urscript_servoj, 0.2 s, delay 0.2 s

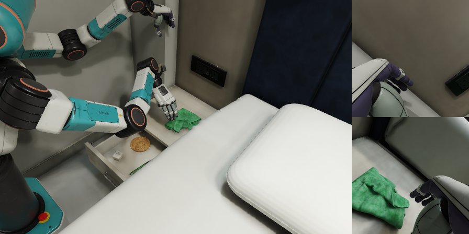R joints 73 9 -49 67 7 -115 121, 695 -139 207, 5 3 -100, 0 -100 -3, 90, tips 15 -5 122, 22 98 121, 4 100 123, -13 100 120, -28 98 100. L joints 91 1 -35 77 9 -88 34, 820 0 512, 26 0 -97, -97 0 -26, 60, tips 15 -10 122, 21 -85 123, 4 -85 123, -12 -86 120, -27 -87 105. Torso joints 36. Camera 28 -778 1035, 55 48 -69, 69 -73 4
servoj([1.2675, 0.1529, -0.8498, 1.1757, 0.1264, -2.0110, 2.1131]) # right
rq_move(10) # right
set_thumb([0.015, -0.005, 0.122]) # right
set_index([0.022, 0.098, 0.121]) # right
set_middle([0.004, 0.100, 0.123]) # right
set_ring([-0.013, 0.100, 0.120]) # right
set_little([-0.028, 0.098, 0.100]) # right
servoj([1.5948, 0.0218, -0.6131, 1.3384, 0.1588, -1.5276, 0.5899]) # left
rq_move(90) # left
set_thumb([0.015, -0.010, 0.122]) # left
set_index([0.021, -0.085, 0.123]) # left
set_middle([0.004, -0.085, 0.123]) # left
set_ring([-0.012, -0.086, 0.120]) # left
set_little([-0.027, -0.087, 0.105]) # left
set_torso([0.036])

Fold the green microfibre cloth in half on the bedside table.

servoj([1.2881, 0.1351, -0.8813, 1.1100, 0.1041, -1.9716, 2.0879]) # right
rq_move(62) # right
set_thumb([0.015, 0.006, 0.122]) # right
set_index([0.021, 0.086, 0.123]) # right
set_middle([0.004, 0.090, 0.123]) # right
set_ring([-0.013, 0.089, 0.120]) # right
set_little([-0.027, 0.089, 0.104]) # right
set_thumb([0.015, -0.009, 0.122]) # left
set_ring([-0.013, -0.086, 0.120]) # left
set_little([-0.028, -0.086, 0.105]) # left
